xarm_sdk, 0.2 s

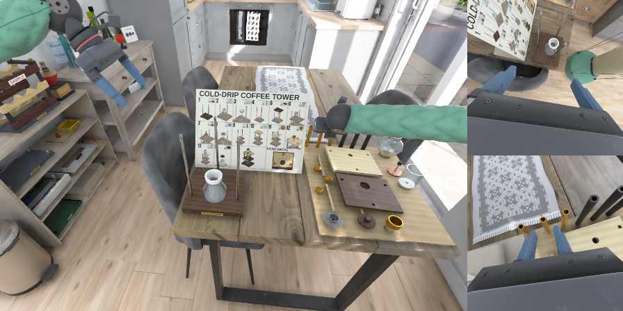R 861 -437 119, 67 -20 -71, -29 -96 0, 34. L 737 203 379, -10 -52 -85, -98 19 1, 110. Base. Camera 147 -9 648, 75 -7 -66, -9 -100 0
right.set_servo_cartesian([861.0, -437.1, 119.1, 180.0, -44.7, -16.8])
right.set_gripper_position(265)
left.set_servo_cartesian([737.0, 203.3, 378.7, 179.6, -32.0, -100.7])
left.set_gripper_position(850)
base.move(0.0, 0.0, 0.0)

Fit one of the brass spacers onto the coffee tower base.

right.set_servo_cartesian([863.0, -437.7, 117.4, 180.0, -44.7, -16.9])
left.set_servo_cartesian([737.0, 203.2, 378.6, 179.6, -32.0, -100.7])
